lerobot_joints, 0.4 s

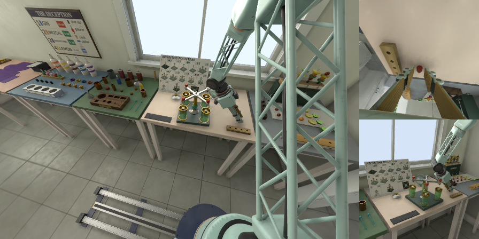R joints -15 43 113 -52 52 -30, 710 -39 36, -3 -65 -76, 100 -4 0, 38. Torso joints 32. Base. Camera 56 229 659, 64 16 -75, 25 -97 0
{"j1.pos": -14.7, "j2.pos": 43.2, "j3.pos": 112.5, "j4.pos": -52.0, "j5.pos": 52.1, "j6.pos": -30.2, "grip.pos": 21, "t1.pos": 32.3, "forward.pos": 0.0, "left.pos": 0.0, "turn_left.pos": 0.0}

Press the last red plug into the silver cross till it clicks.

{"j1.pos": -14.5, "j2.pos": 43.3, "j3.pos": 112.9, "j4.pos": -52.6, "j5.pos": 50.9, "j6.pos": -29.8, "grip.pos": 0, "t1.pos": 32.4, "forward.pos": 0.1, "left.pos": -0.1, "turn_left.pos": 0.0}
